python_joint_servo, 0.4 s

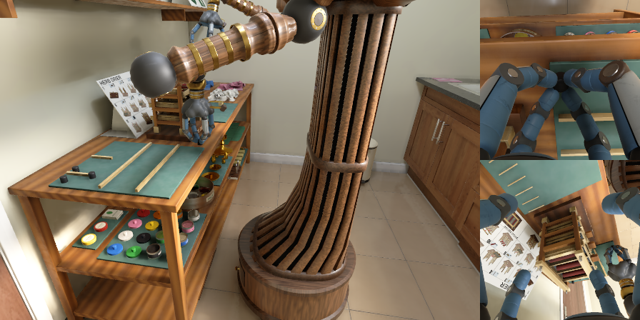R joints 88 86 -67 119 105 -99 -72, 517 -457 1179, 12 23 -97, -28 94 19, 140, tips 0 -80 179, 79 0 179, 0 79 179, -79 0 179. L joints 36 75 -108 128 67 -85 45, 460 50 853, 1 0 -100, -64 77 0, 16, tips 0 20 176, 18 0 175, 0 -15 175, -16 0 175. Torso joints 334. Base. Camera 165 1143 1302, 10 -89 -44, -99 -11 0
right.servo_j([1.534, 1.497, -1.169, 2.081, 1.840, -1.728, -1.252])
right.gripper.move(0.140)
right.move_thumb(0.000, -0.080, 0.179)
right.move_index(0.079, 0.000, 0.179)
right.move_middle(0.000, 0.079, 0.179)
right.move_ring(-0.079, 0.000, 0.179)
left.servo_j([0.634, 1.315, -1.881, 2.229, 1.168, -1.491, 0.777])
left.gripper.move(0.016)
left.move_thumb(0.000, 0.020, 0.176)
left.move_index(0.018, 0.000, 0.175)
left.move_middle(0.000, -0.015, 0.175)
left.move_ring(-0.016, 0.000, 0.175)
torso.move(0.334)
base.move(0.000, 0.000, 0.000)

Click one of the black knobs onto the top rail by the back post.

right.servo_j([1.535, 1.496, -1.170, 2.082, 1.838, -1.728, -1.253])
right.move_middle(0.000, 0.080, 0.179)
left.servo_j([0.592, 1.412, -1.701, 2.264, 1.358, -1.574, 0.807])
left.gripper.move(0.001)
left.move_thumb(0.000, 0.010, 0.170)
left.move_index(0.000, 0.000, 0.165)
left.move_middle(0.000, 0.001, 0.165)
left.move_ring(0.000, 0.000, 0.164)
